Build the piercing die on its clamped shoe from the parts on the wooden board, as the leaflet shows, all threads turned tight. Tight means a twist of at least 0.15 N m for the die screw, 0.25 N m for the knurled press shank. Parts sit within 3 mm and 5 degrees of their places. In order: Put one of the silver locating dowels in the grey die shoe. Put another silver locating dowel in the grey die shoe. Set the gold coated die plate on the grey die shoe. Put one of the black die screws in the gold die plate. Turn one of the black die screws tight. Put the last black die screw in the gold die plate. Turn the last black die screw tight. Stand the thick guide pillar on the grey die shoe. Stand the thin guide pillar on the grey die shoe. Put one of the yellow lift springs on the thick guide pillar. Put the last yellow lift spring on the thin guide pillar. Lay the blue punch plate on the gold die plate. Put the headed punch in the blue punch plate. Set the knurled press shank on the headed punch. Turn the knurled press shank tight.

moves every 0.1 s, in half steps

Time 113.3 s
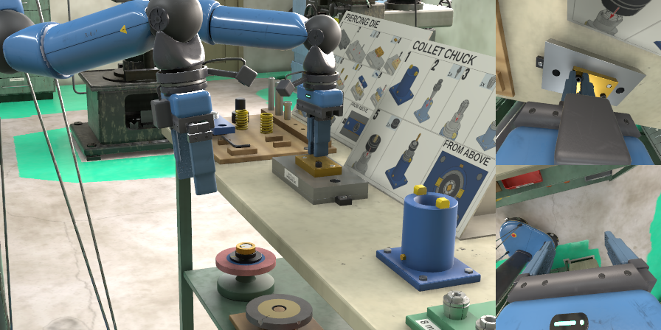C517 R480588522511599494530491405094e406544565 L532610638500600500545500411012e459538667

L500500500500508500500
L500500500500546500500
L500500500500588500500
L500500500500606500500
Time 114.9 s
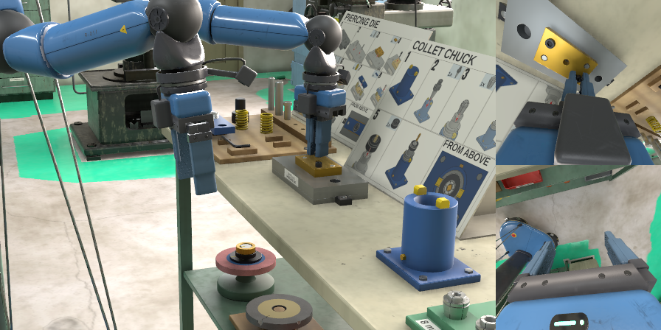C517 R480588522511599494530491405094e406544565 L532610638499600500432500573012e459538667

L502500501499608497500
L500500500499610497500
L498500499500604500500
L498500499500564500500
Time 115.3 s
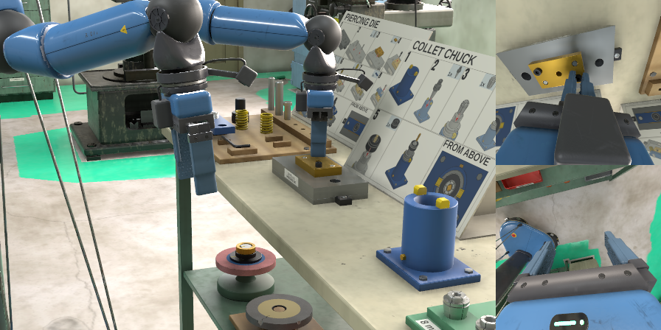C517 R480588522511599494530491405094e406544565 L532610638499600500511500599012e459538667

L500500500500524500500
hold
hold
L500500500500500500511
hold
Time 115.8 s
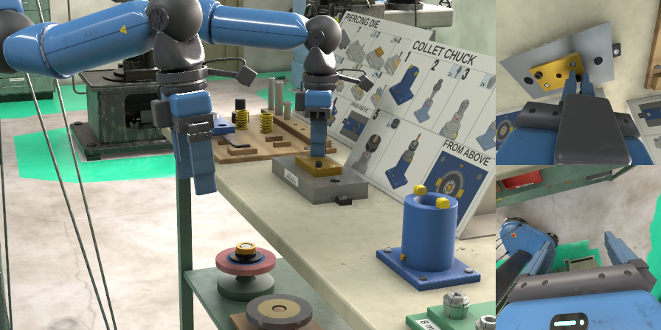C517 R480588522511599494530491405094e406544565 L532610638500600500516500599012e459538667

hold
hold
hold
hold
L495480504498484499500
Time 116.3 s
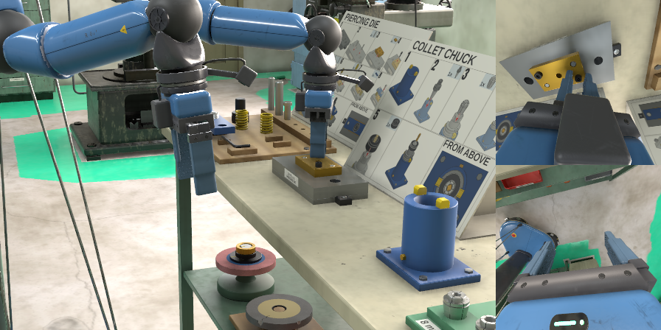C517 R480588522511599494530491405094e406544565 L532610638500600500514500599023e459538667

L489462510499462497500
L481466519500436493500
L473478528499412490493
L469488530499400490500
